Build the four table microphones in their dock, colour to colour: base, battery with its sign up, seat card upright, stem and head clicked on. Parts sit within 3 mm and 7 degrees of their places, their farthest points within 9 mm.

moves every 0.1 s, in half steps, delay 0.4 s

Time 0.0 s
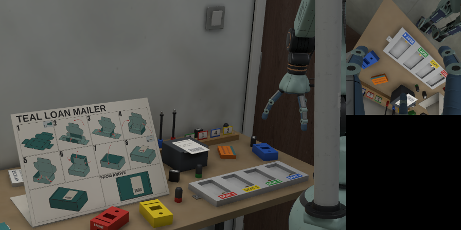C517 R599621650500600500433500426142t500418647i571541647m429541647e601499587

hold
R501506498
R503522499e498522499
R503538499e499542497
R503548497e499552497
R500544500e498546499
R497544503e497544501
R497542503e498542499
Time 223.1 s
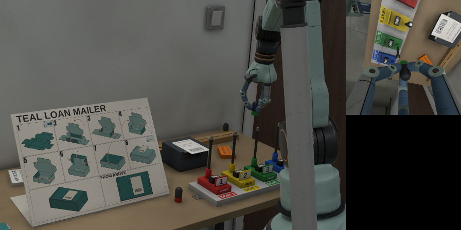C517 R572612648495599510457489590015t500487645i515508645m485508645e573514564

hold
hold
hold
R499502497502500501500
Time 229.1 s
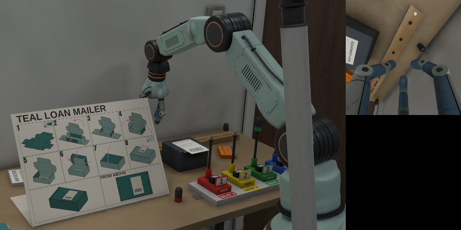C517 R483640691495598518441482579034t500475646i522512647m479512646e535557614

R492534506
R497518501
R500506500
hold
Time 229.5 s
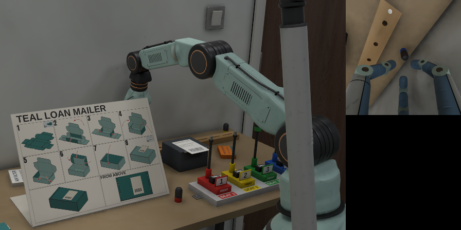C517 R471651697495598519440481578034t500475646i522512647m479512646e529575619

hold
R502510501
R502520501
R502530501
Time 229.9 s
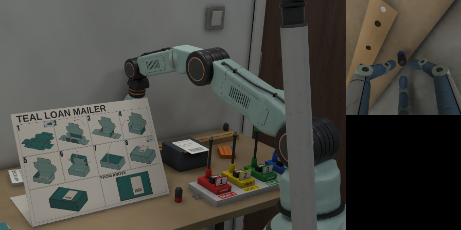C517 R470654697494598520440481578034t500475646i522512647m479512646e528576619

R500534500
R501534498
R501528498i499500500
R500518500t500506498i492496497m507496497
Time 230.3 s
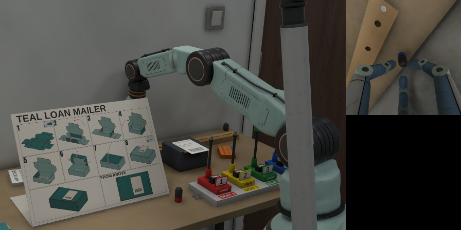C517 R471657697494598520440481578034t500475646i522512647m479512646e528577620

R500512500t500501500i499499500m501500500
Rt500507497i491494496m509495496
Rt500498501i503501501m497501501
Rt500503501i498499501m501499501
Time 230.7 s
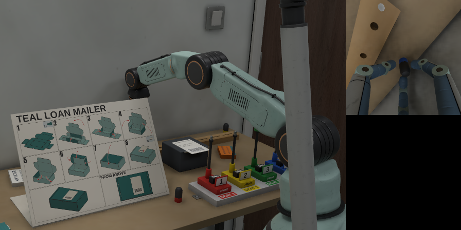C517 R471663697494598520440481578034t500475646i522512647m479512646e528579620

Rt500498501i500501501m499501501
Rt500508497i489494495m511494496
Rt500517492i478488487m522488488
Rt500502501i502502501m497502501
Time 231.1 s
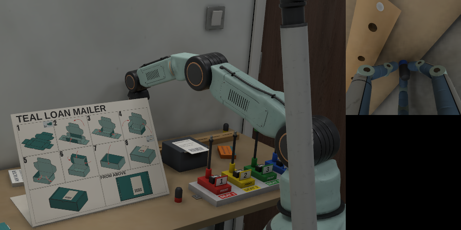C517 R471665697494598520440481578025t500479645i518509645m482510645e528580620

Rt500501500i495499499m505499499
Rt500510495i484492491m516492491
Rt500518489i473485481m527485481
R500498500t500518489m527486481
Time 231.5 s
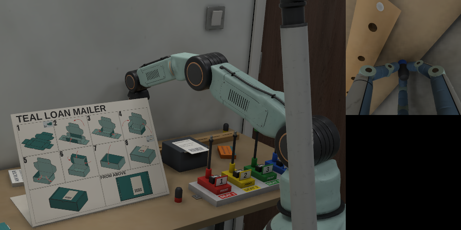C517 R471665697494598520440481578017t500484644i514507644m485507644e528580620

R500486500m526486482
R502472501
R512458496
R528450490
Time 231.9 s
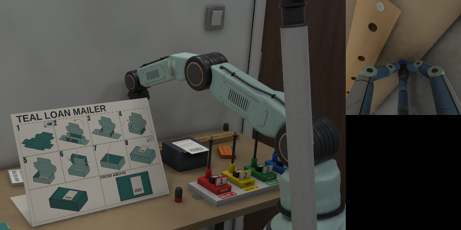C517 R471665697494598520440481578016t500484644i514507645m485508644e528580620

R552444483
R575442478
R588444474498500499500
R592450471
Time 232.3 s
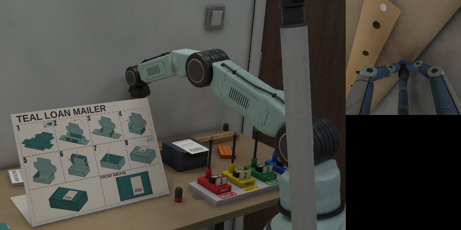C517 R472659697494598520440481578016t500485644i514507645m485508644e529575619

R594454472496500499500
R595456472
R598456471497500497500
R598458471497500497500
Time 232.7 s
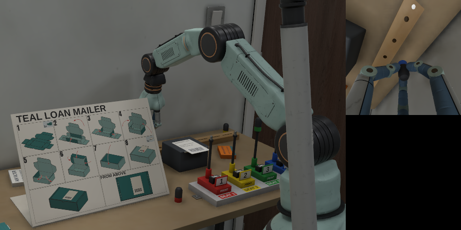C517 R489646692494598520440480577016t500485644i514507645m485508644e540550612

R597460473496500499500
R598462471496500499500
R598462471497500497500
R600462472497500497500
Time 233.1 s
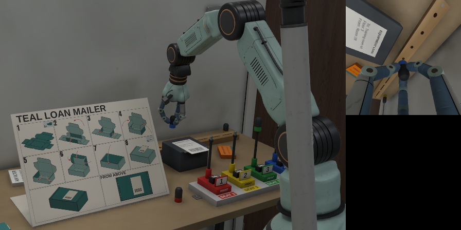C517 R510636685494598519440482578016t500485644i514507645m485508644e551535604

R598464471496500499500t500517491i474487482m526487483
R598466471496500499500
R600466472497500497500
R600466472497500497500
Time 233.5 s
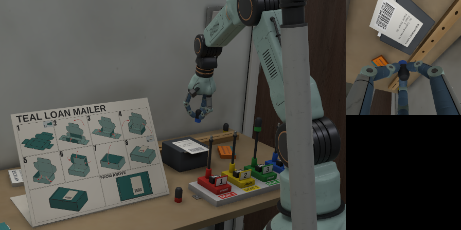C517 R532628679495598517439483578016t500485644i514507645m485508644e561526594

R600468472
R600470472497500497500
R602472472
R600476472496500499500
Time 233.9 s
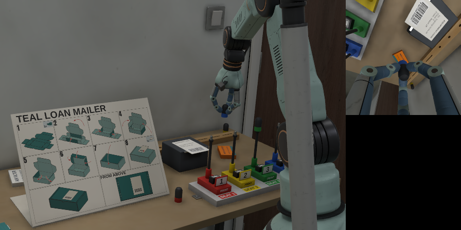C517 R554621672495599515439485578016t500485644i514507645m485508644e569519585

R591484473
R579494478
R558510485
R532522492
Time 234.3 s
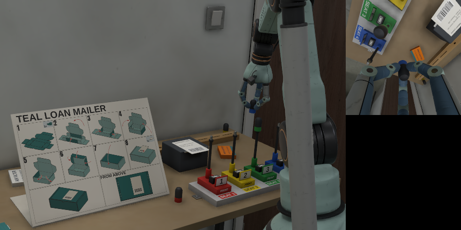C517 R576614666496599514439486578016t500485644i514507645m485508644e574516578

R516530497
R504530499
R500518500
hold
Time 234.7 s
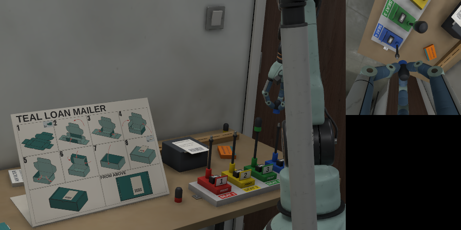C517 R591614661495599513439487578016t500485644i514507645m485508644e576516577

hold
R501502503
R503506505498500499500
R501506504i473487481m527488482
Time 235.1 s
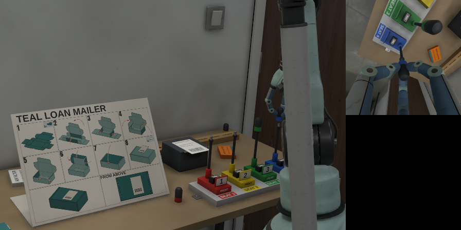C517 R592619661496599513439488578016t500485644i514507645m485508644e576516579

R499508502499500502500
R500508500
R502508501
R500508500
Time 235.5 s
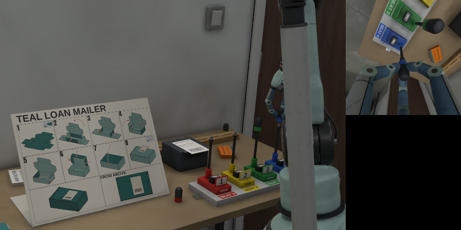C517 R593620662496599512439488578016t500485644i514507645m485508644e576517580

R500508500
hold
hold
R500508500
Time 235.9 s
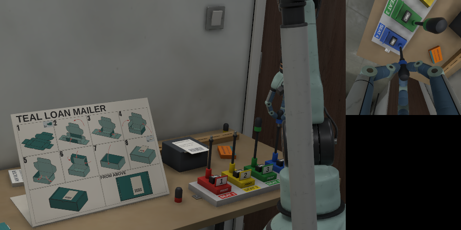C517 R593622662495599512439488578016t500485644i514507645m485508644e577517582

R500514500
R500518500
R500518500
R500520500
R500524500
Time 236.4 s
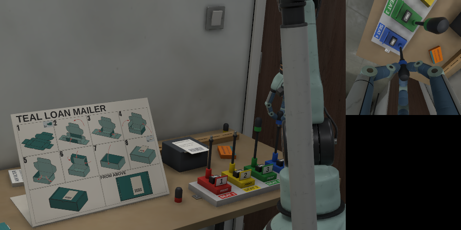C517 R593623662496599512439488578016t500485644i514507645m485508644e577517582

R500526500t500517490i475486482m525486483
R498524499
hold
R500524500
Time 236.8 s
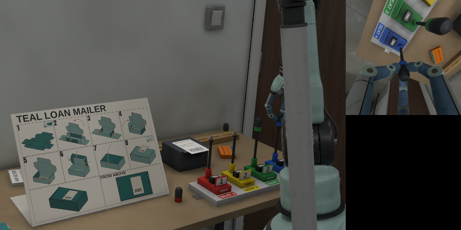C517 R593625662496599512439487578015t500485644i513507644m486508644e577517583

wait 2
R500514500
R500506500t500512494i481489489m519489489
R500502500t500504498i493496497m507496497
R500500500t500499500i500501500m500501500
R500498500t500498500i501501500m498501500
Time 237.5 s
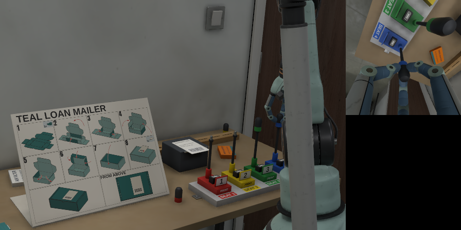C517 R593625662496599513439487578015t500486643i513508644m485508644e577517583

R500496500
R500486500t500500499
R500472500
R500454500i500500499
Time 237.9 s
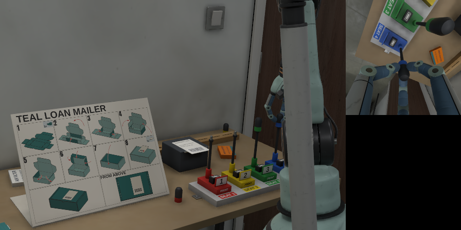C517 R593625662496599512439488578019t500483644i515508645m484509644e577517583

R499440502t500499500i500501499m500501500
R494446504496500499500t500496502i504503501m498502501
R486458510t500495503i505503502m497502502
R476474522494498498500t500495503i505503502m496502502
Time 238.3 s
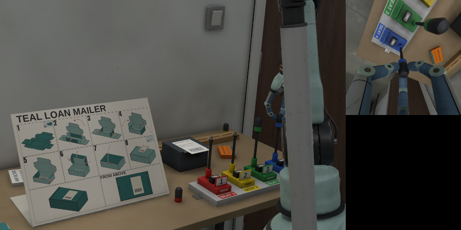C517 R593620662495599512439488578021t500483643i515508645m483509644e576516580

R465488529492496497500t500496501
R449504540492494497500t500497501i502501501
R437514551491494495500m499501500
R437516551491496495500
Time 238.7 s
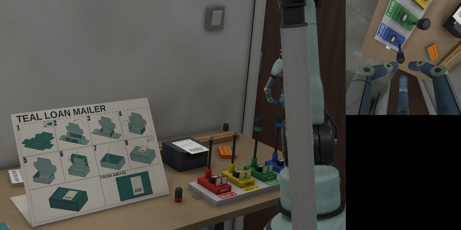C517 R590609663496599510439490578028t500479645i519511645m481511646e576516579

R441516546492496497500
R457512534i501500500
R474508523500498500500
R486504510
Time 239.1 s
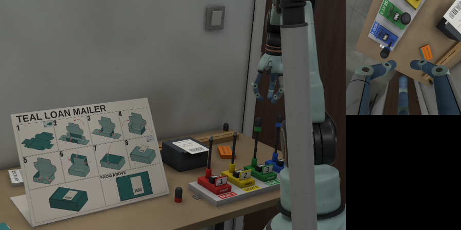C517 R579610672499600503436497576034t500475647i521512646m479512646e574521590

R496500501499500502500
R501500498
hold
hold
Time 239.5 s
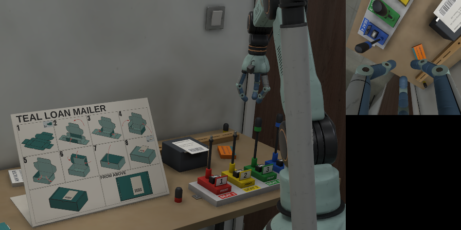C517 R571612679501600500434500575034t500475647i522512647m478513646e572524596

hold
B500498500
B499492500
B498484500
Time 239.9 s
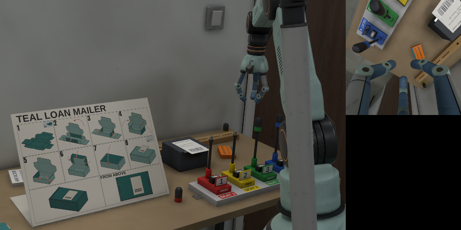C517 R570612679500600500434500575034t500475647i522512647m478513646e572524596

B498476499
B498472499
B497471499
B497473500
B498477500
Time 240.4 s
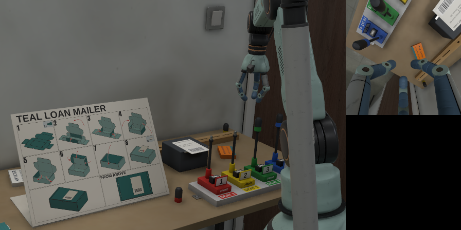C517 R573612682500600500434500575034t500475647i522512647m478513646e576524601

B499483500
B500492499
hold
B500500500
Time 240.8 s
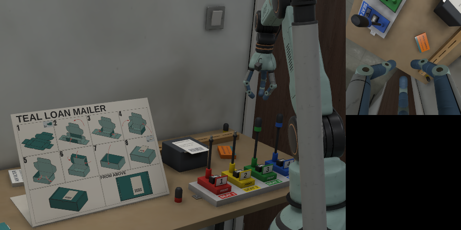C517 R581612693500600500434500575034t500475647i522512647m478513646e583524611

B499499501
B499497500
B500496500
B500495500
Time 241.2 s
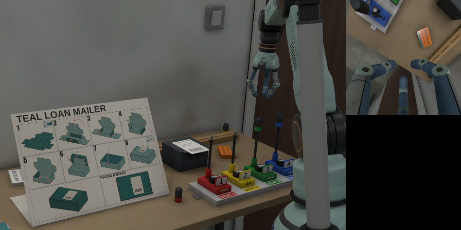C517 R582612695500600500434500576034t500475647i522512647m478513646e584524613

B500494500
B499493500
B499493500
B499493500
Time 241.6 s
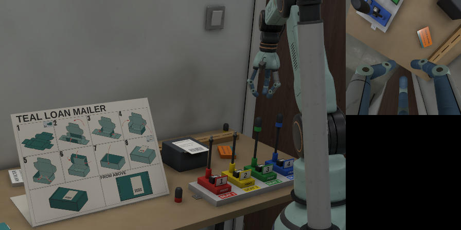C517 R583612696500600500434500575034t500475647i522512647m478513646e585524614

B499492499
B499491499
B499490500
B500490500
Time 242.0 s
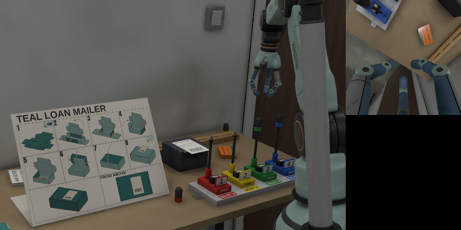C517 R585612699500600500434500575034t500475647i522512647m478513646e587524617

B500490500
B499490500
B499490500
B499490500
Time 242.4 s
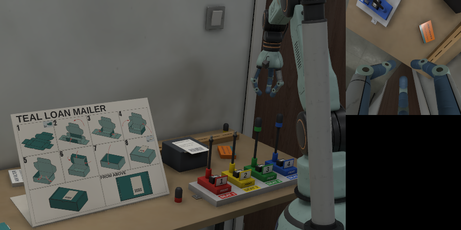C517 R587612702500600500434500576034t500475647i522512647m478513646e589524619

B499489500
B499489499
B499489499
B499490500
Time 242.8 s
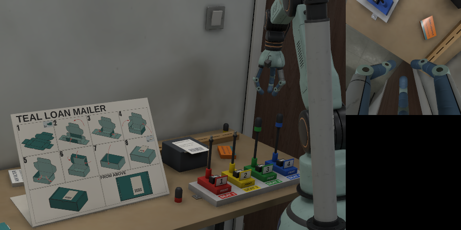C517 R590612706500600500435500576034t500475647i522512647m478513646e592524624

B499491500
B499491500
B499491500
B499491500
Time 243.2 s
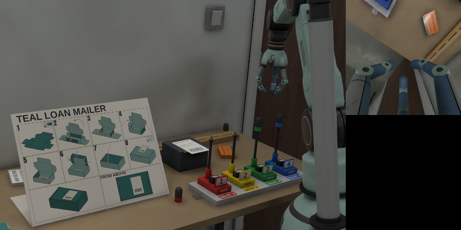C517 R593612710500600500435500576034t500475647i522512647m478513646e594524628

B499492500
B500493500
B500493500
B499494500
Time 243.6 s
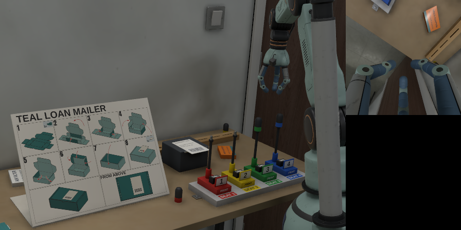C517 R595612713500600500435500576034t500475647i522512647m478513646e597524631

B499495500
B500496499
B500497499
B500498500
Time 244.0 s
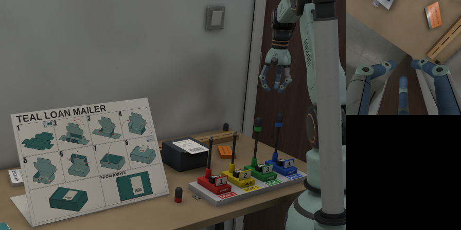C517 R597612716500600500435500576034t500475647i522512647m478513646e598524633

hold
hold
hold
hold
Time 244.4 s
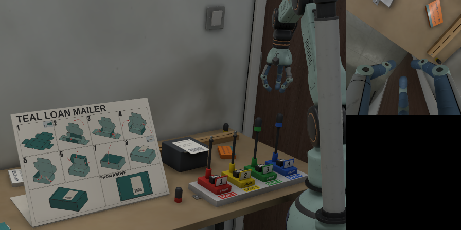C517 R598612717500600500435500576034t500475647i522512647m478513646e599524634

hold
hold
hold
hold
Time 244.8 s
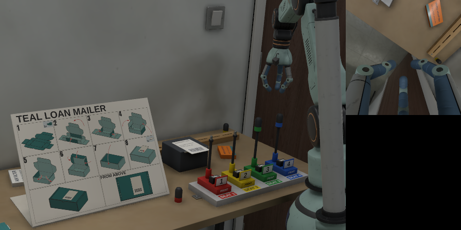C517 R598612717500600500435500576034t500475647i522512647m478513646e599524635

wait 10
R494510506
R482522515
R470540526502496501500
R461554536503494503500
R452566543503492503500
R446572550503490503500
R444572549505490504500
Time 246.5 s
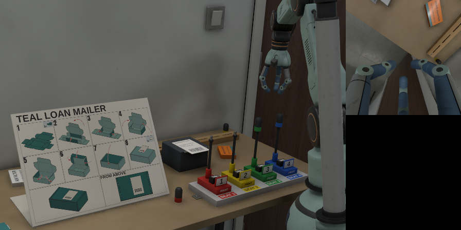C517 R597615719500600500435500576034t500475647i522512647m478513646e599525637

R444570549505490504500
R441570552505488504500
R440566554504488506500
R442556555506490506500
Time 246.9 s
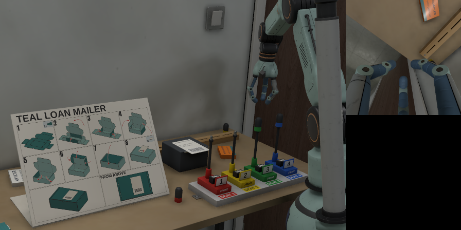C517 R585630729498600502430497571034t500475647i522512647m478513646e594535650

R445542553507492504500
R450524551506492502500
R456508544504494501500
R468508534
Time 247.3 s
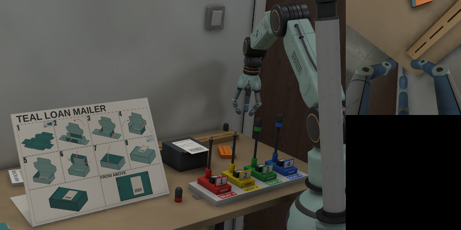C517 R572645741495600504424493565034t500475647i522512647m478513646e589549661

R480514521501498503500
R490522511
R497526503
R499516502
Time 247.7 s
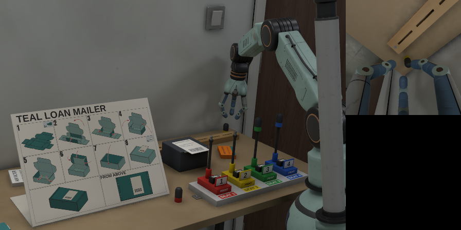C517 R561649751493600506421491561034t500475647i522512647m478513646e585560668

R500506500
hold
hold
R503510503
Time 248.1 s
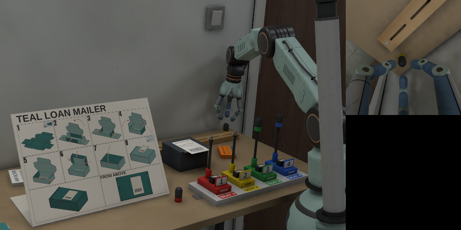C517 R560654753492599507421490560034t500475647i522512647m478513646e585563670

R506520506
R504528506
R503532505
R499534502
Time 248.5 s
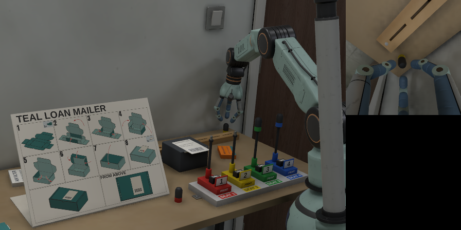C517 R560655753492599507421490560034t500475647i522512647m478513646e585564670

R500530500t500501500i499500500
R501520498t500505498i494497498m505497498
R500512500t500501500i499500500m500499500
Rm500500501
